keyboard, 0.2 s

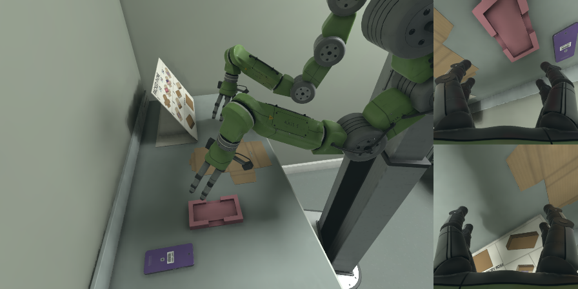R 4 553 927, -23 96 -13, -39 -22 -90, 126, tips 18 -74 147, 18 74 147, -18 74 147, -18 -74 147. L -51 516 481, -38 92 6, -43 -12 -90, 120, tips 18 68 147, 18 -68 147, -18 -68 147, -18 68 147. Base. Camera 643, -3 63 78, 100 5 0

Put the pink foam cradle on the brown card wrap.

L> a14 f24 s24 i3 q13 l2 x5 thumb 0 -1 0 index 0 1 0 middle 0 1 0 ring 0 -1 0
